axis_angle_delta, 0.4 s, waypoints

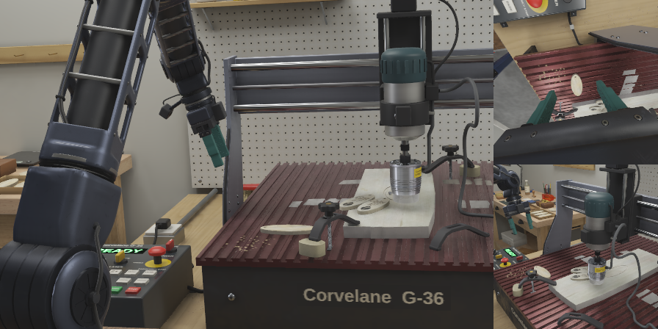R 181 677 175, 29 8 -95, -10 99 5, 76. Camera 649 -1023 527, -23 95 -21, 97 22 -6

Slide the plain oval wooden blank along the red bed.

position: 3.7 0.2 -2.8; rotation: 0.34 -0.05 -0.94 57.0
